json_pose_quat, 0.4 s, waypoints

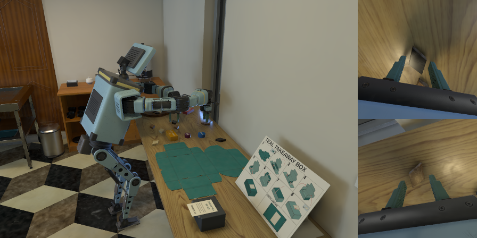R 642 -303 48, 0 0 -100, -29 -96 0, 52. L 443 -153 26, 0 1 -100, 75 -66 -1, 52. Base. Camera -517 -1827 880, 47 79 -40, 86 -51 0
{"right": {"position": [0.642, -0.303, 0.048], "rotation": [0.000, -0.990, 0.144, 0.001], "gripper": 0.052}, "left": {"position": [0.443, -0.153, 0.026], "rotation": [0.006, -0.911, -0.411, -0.003], "gripper": 0.052}, "base": [0.000, 0.000, 0.000]}

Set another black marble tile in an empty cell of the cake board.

{"left": {"position": [0.444, -0.153, 0.022], "gripper": 0.012}}
